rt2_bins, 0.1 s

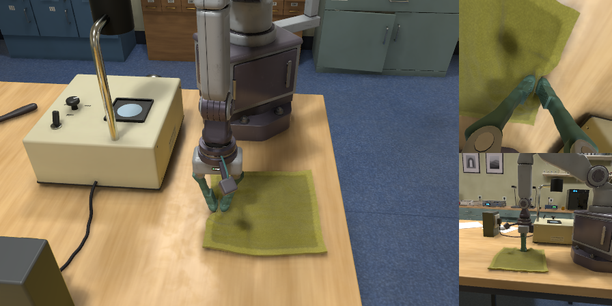R 251 -233 17, 1 -1 -100, -55 -83 0, 4. Camera 745 -511 578, -67 41 -61, 52 85 0

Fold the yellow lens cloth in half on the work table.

0 130 131 134 128 128 128 241
